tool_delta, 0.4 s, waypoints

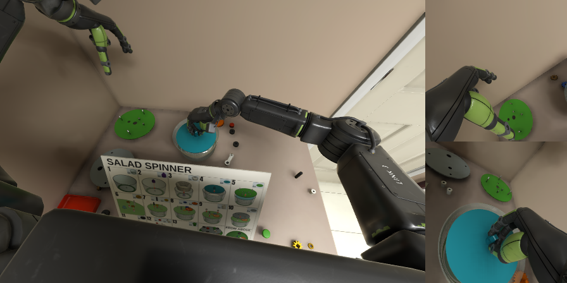R -61 503 382, -11 99 -2, -89 -9 45, 2, tips 14 37 123, 26 61 126, 6 48 121, -10 43 56, -22 42 51. L -276 245 454, 0 100 1, -15 1 -99, 96, tips 15 12 123, 23 -106 124, 6 -106 125, -10 -40 67, -21 -38 61. Base. Head 9 56. Camera 609, 0 83 56, 100 0 0

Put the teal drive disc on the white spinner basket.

R500500495500500500507t500497500i501504500m500506501r500500500l501499501 L487485509501501486469t500480501i501522501m500520500r500499498l500499498 B500500500
